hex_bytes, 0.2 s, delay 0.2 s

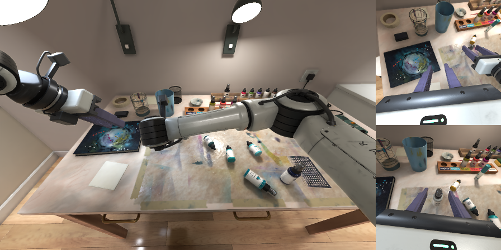R -41 371 394, 13 65 75, 98 0 -18, 66. L -250 284 320, 23 85 48, 97 -18 -14, 40. Base. Head -2 42. Camera 456, 0 67 74, 100 0 0

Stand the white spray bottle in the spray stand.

7817F88617F18408138B3800800800800800800B0F800800800800800
